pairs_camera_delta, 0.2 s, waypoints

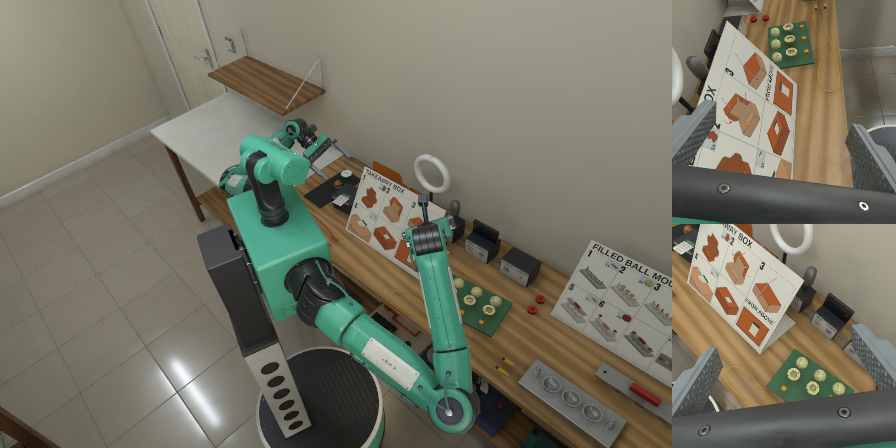R 261 6 1274, 21 -16 96, 92 -30 -25, 110. L 1 -214 1690, 72 69 -6, -68 71 -18, 110. Base. Camera 2247, -12 -71 -69

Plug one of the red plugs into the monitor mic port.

R: position x=+1 y=+0 z=+0 rotation rx=+0.1 ry=+0.0 rz=+0.0 | L: position x=+28 y=+53 z=-20 rotation rx=-2.6 ry=+12.6 rz=+11.7 | base forward=+0 left=+0 turn_left=+0.0
